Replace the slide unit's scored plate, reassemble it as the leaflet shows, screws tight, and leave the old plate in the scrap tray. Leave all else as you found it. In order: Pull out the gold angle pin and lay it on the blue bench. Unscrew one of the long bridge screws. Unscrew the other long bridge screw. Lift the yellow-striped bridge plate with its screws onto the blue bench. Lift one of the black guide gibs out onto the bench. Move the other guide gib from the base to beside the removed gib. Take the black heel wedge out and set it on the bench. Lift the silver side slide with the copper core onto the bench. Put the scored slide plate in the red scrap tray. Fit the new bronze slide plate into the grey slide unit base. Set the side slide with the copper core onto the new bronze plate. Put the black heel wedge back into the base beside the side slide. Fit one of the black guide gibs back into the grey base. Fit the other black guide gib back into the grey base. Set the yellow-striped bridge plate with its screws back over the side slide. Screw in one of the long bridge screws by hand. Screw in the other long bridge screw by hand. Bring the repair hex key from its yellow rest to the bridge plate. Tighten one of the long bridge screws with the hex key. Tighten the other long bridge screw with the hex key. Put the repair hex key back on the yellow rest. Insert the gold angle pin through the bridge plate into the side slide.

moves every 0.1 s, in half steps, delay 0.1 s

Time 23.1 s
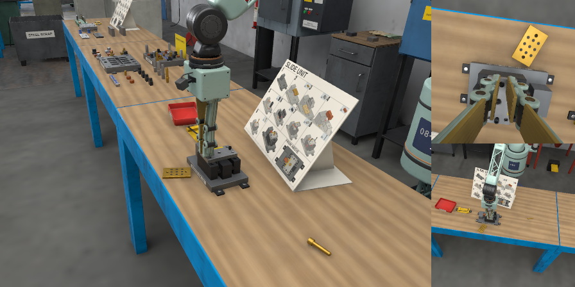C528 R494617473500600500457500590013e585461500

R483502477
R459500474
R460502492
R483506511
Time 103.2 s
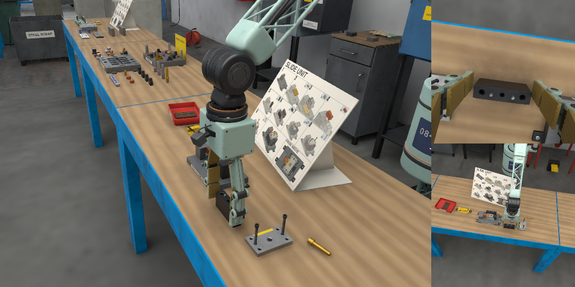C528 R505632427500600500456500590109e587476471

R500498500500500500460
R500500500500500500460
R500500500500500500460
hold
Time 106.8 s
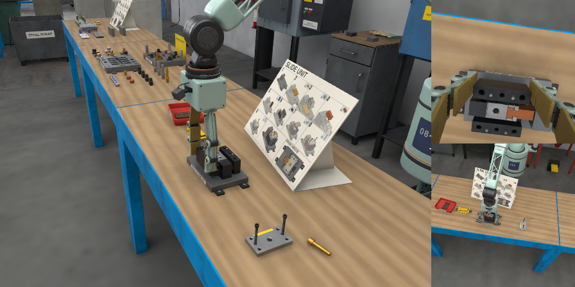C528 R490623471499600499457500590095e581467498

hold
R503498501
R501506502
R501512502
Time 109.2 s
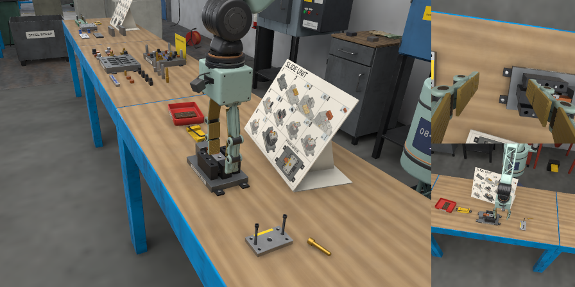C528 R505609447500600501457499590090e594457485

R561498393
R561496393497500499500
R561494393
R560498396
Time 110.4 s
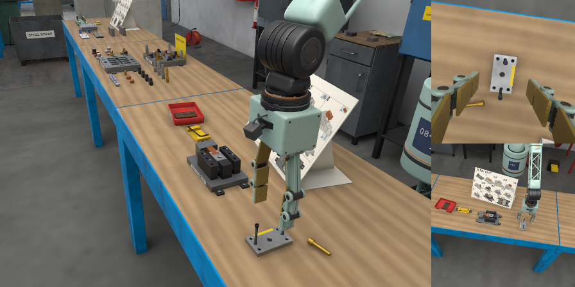C528 R530616404500600500457500590090e606460459

R500530500498500501478
R501560502
R501582502
R500580500
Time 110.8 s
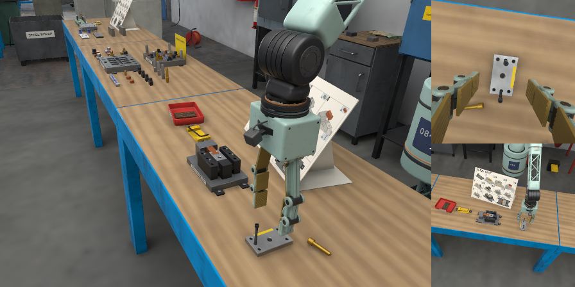C528 R530621404500600500457500590084e604462458

R500562500
R500544500
R501518502
hold
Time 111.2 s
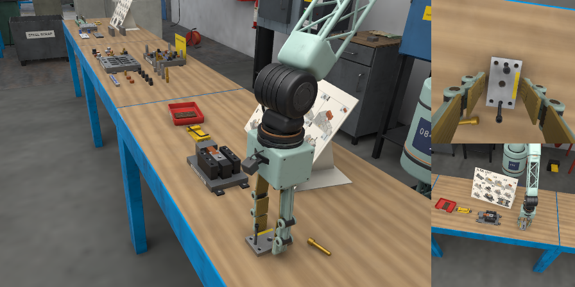C528 R530635405500600500457500590068e600470455

hold
R500498500500500500495
hold
hold
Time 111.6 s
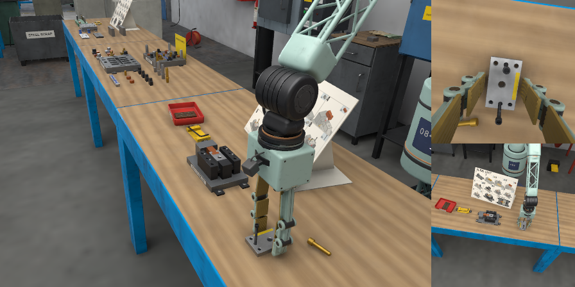C528 R530635405500600500457500590068e600471455

hold
hold
hold
hold
hold
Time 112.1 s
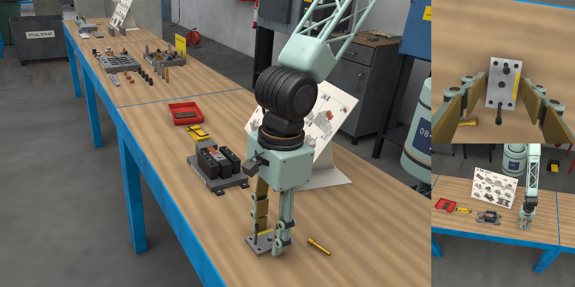C528 R530636405500600500457500590064e600471455

R500500500500500500460
R500500500500500500460
R500500500500500500460
R500500500500500500490
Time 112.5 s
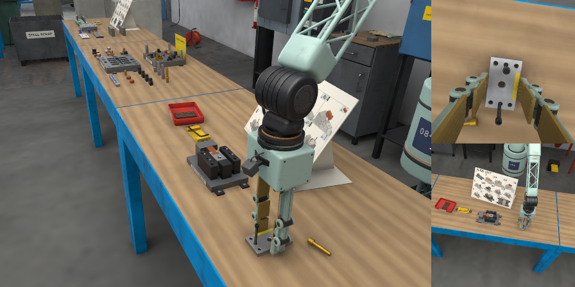C528 R530636405500600500457500590055e600471455

R500500500500500500490
R500500500500500500490
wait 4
R500478500
R500452500
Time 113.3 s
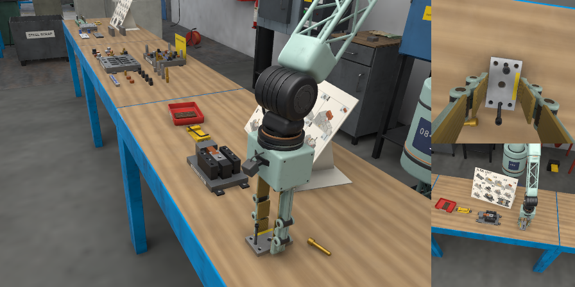C528 R530636405500600500457500590055e600471455

R500424500
R499412503
R492410523
R482414548
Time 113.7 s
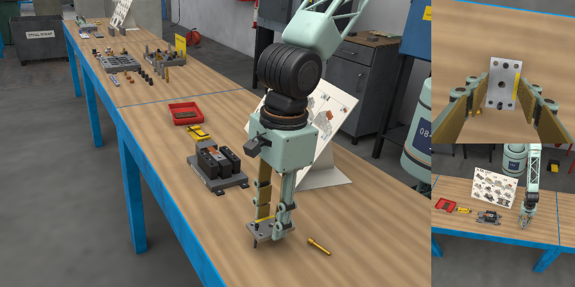C528 R530623405500600499457500590055e604463458

R467436583
R458454608
R452466623
R453466625
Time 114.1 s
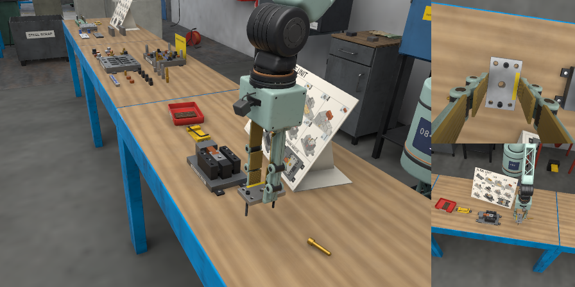C528 R524609420499600499457501590055e604453470

R452466623
R454466622
R453466625
R452468623
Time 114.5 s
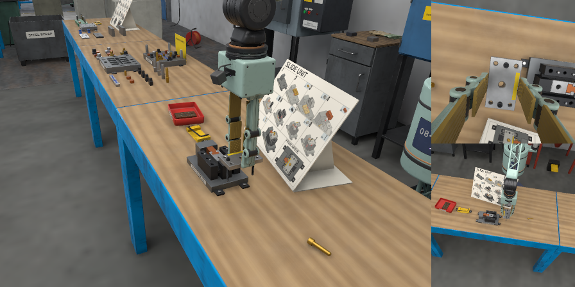C528 R514603446500600498457502590055e600448486

R455472619
R459480610
R469508578
R482534543
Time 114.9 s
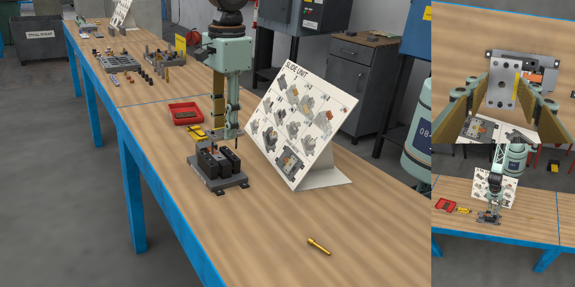C528 R504598471501600498457502590055e596445501

R491538514
R498524501
R501508497
hold
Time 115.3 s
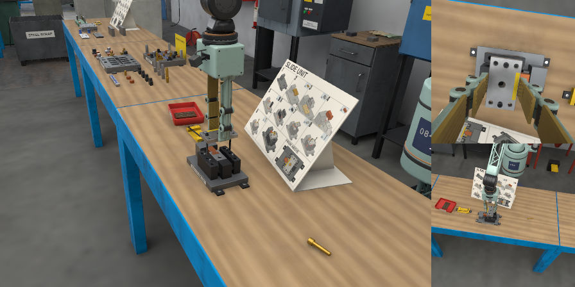C528 R502604477500600499457501590055e593449503

hold
hold
hold
R500498500
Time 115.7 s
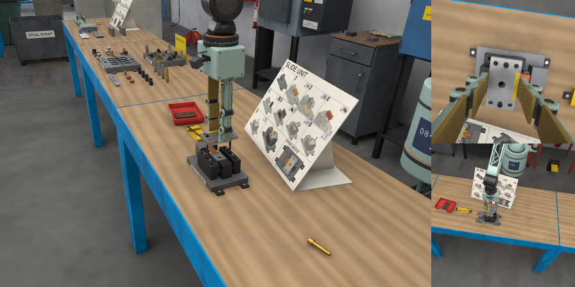C528 R502605476500600500457500590055e593449503

R502502499501500502500
R502510499
R500522500
R500538500
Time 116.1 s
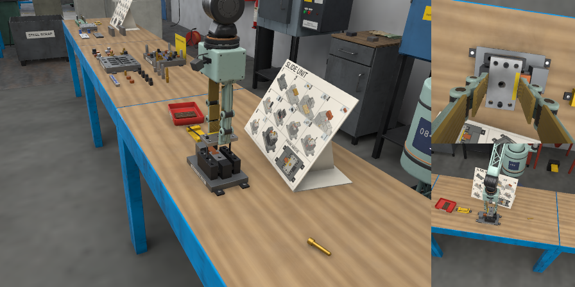C528 R502606476499600500457500590055e593449503

R500548500
R500544500
R503534501
R503522501
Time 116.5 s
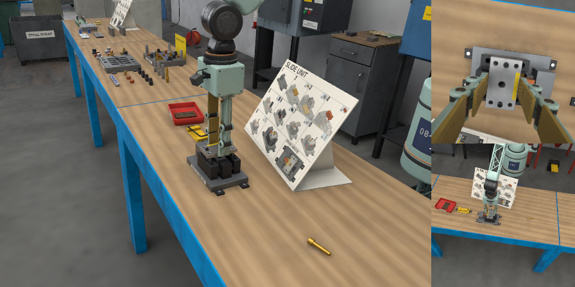C528 R502616476500600500457500590055e589455502

R500516500
R500508500500500500500
hold
hold
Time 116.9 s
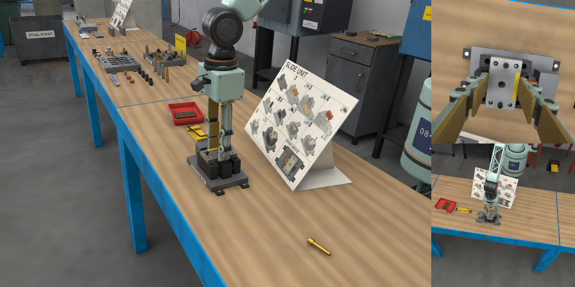C528 R502619476499600500457500590055e588456501

R500504500500500500512
hold
hold
hold
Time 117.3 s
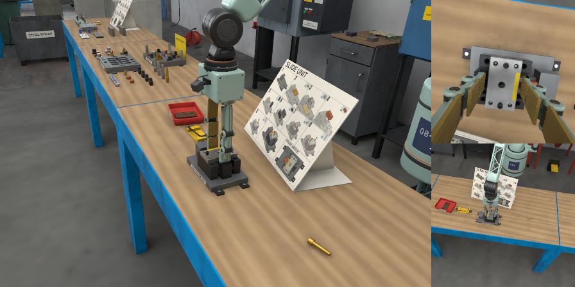C528 R502620476499600500457500590068e587457501

R500486500
R500464500
R512458505500500500460
R530478514502500499460
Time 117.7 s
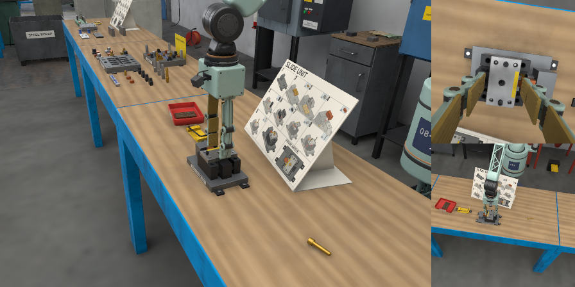C528 R502615476499600500457500590068e589455502

R533504516502500499460
R521518509501500497460
R504518503499500498467
R498514501
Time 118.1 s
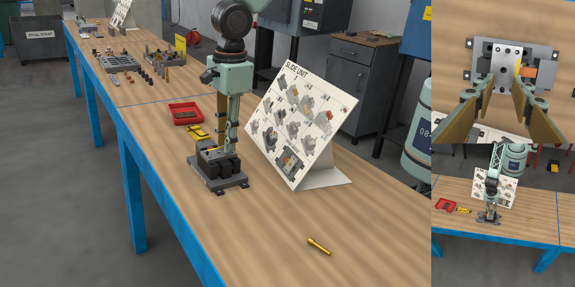C528 R507616479499600500457500590028e591451503

R501506497500500500488
R504502491
R519502497
R541502510
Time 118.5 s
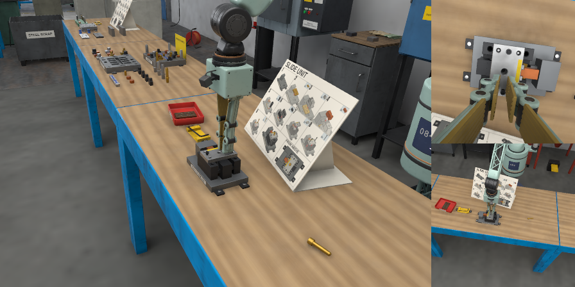C528 R507617478499600500457500590013e591452502

R544500520
R522500525
R489500513
R459500495
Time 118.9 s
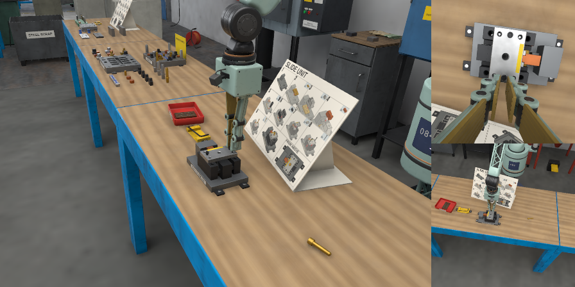C528 R513617482499600500457500590013e593448504

R456500480
R479500477502500499500
R511498487
R540500506
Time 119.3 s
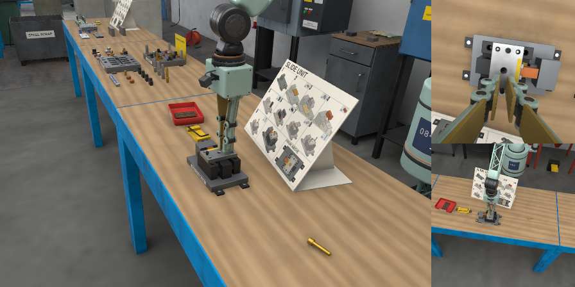C528 R508617479500600500457500590012e590452503

R543500520
R527500526
R492500515
R461498496
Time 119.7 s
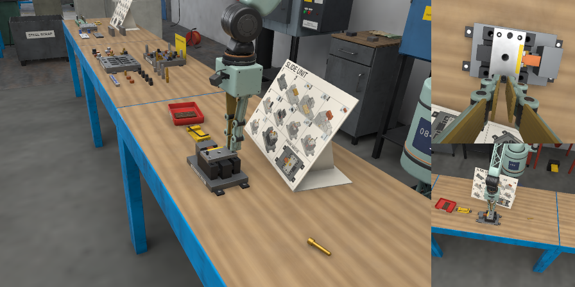C528 R513617482499600500457499590013e593448504

R456500480
R473498474
R505500484
R540502506
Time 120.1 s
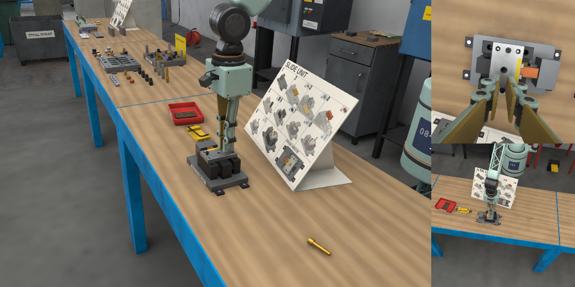C528 R508617478501600501457500590013e590452503

R543502520
R522500525
R489500513
R460500494
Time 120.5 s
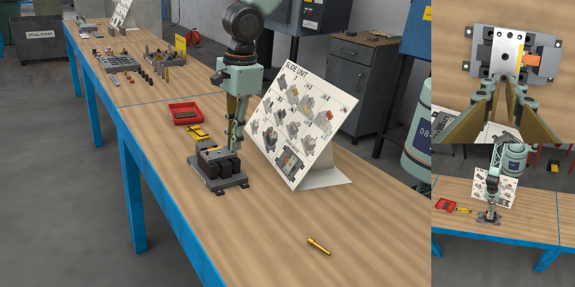C528 R513617482498600500457499590013e594447504

R456500480
R476502476
R512500489
R540500506
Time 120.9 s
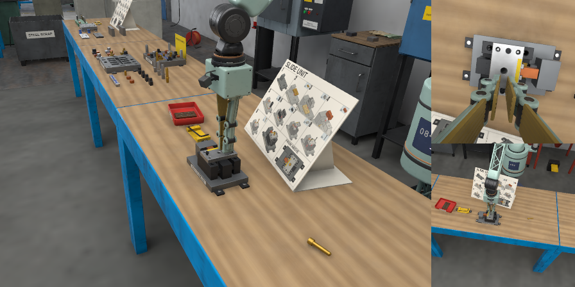C528 R508617478500600500457500590013e590452502

R544500520
R522500525
R489500513
R459500495
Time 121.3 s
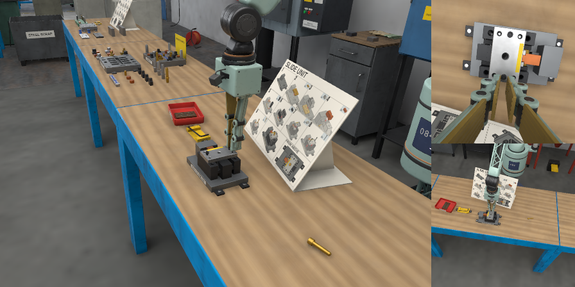C528 R513617482499600500457500590013e593448504

R456500480
R476500476
R511500487
R540500506
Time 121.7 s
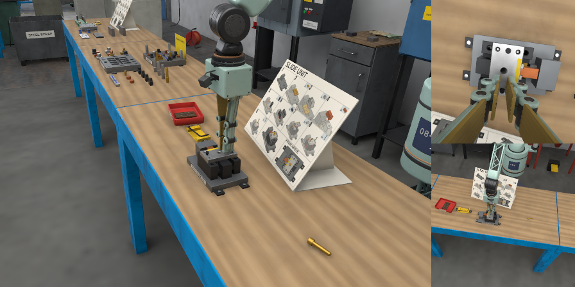C528 R507617478500600500457500590012e590452503

R545502521
R522502525
R489502513
R459500495
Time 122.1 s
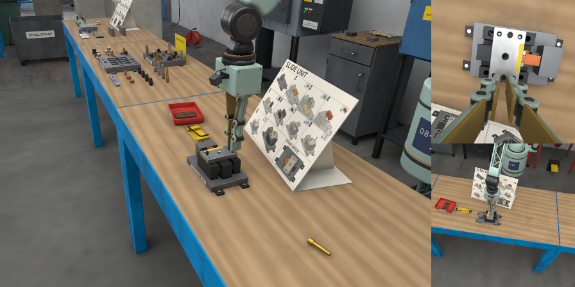C528 R513617482499600500457499590013e593448504

R456500480
R476502476
R511502487
R541504505
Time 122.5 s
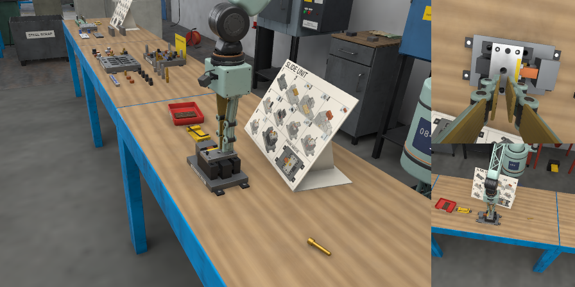C528 R507617478501600500457500590012e590452503

R545502521
R522502525
R488502516
R459500495
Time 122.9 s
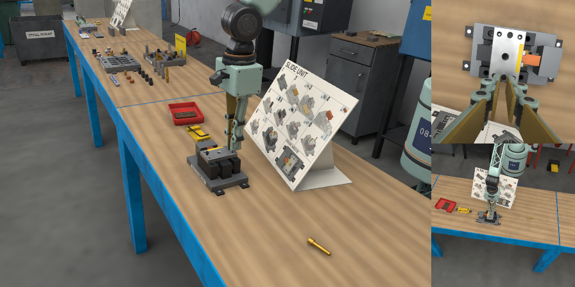C528 R513617482499600500457499590013e593448504

R455502483
R471504484
R493502490
hold
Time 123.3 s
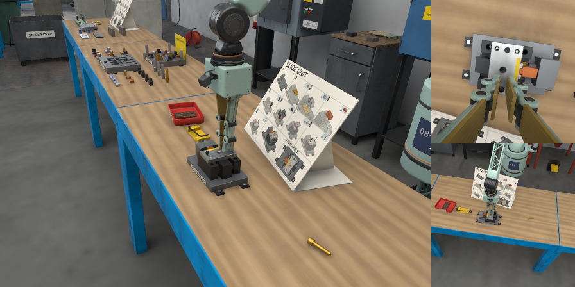C528 R507617479501600500457500590012e590453503

hold
hold
hold
R500490500
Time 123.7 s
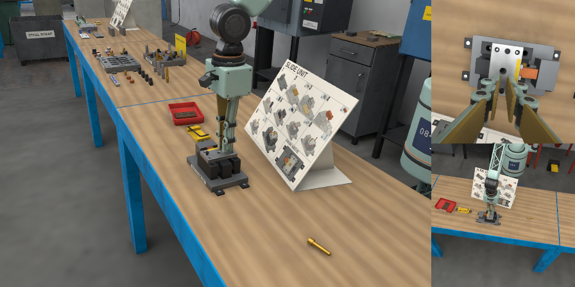C528 R507617479500600500457500590012e590452503

R497478499500500500504
R482472491
R460476480
R438486469
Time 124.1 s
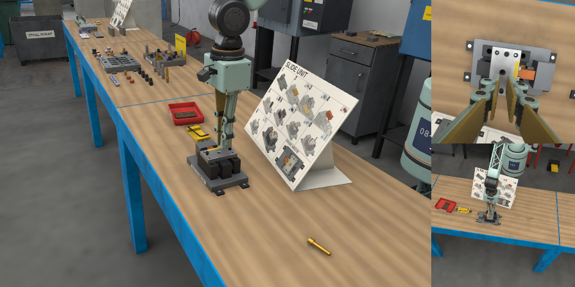C528 R505613478499600500457500590016e591451503

R427496464
R438510469
R460520480
R482522491497500504500
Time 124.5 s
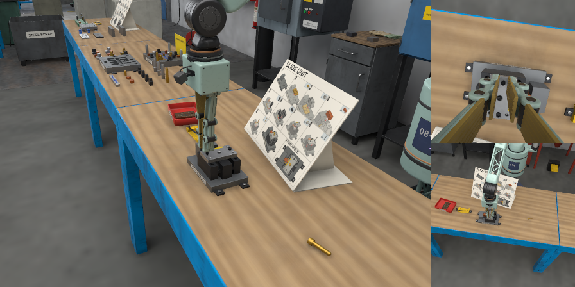C528 R492613471501600501457500590016e585461499

R492524498
R500518500
R502510499499500503496
R503504494
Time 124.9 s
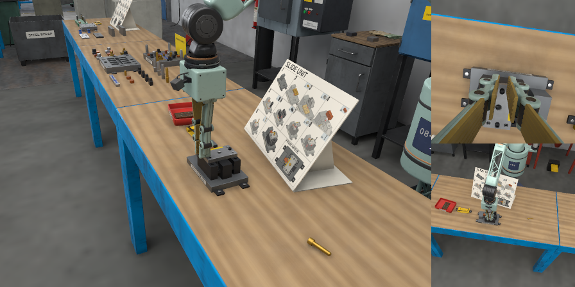C528 R491617471500600500457500590016e583464499

R507500492
R529500503
R547500516
R537498523
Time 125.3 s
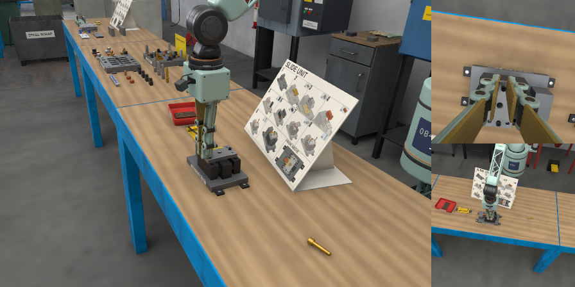C528 R494617472499600500457499590014e584462499

R506500520
R472498503
R454500486
R464500474
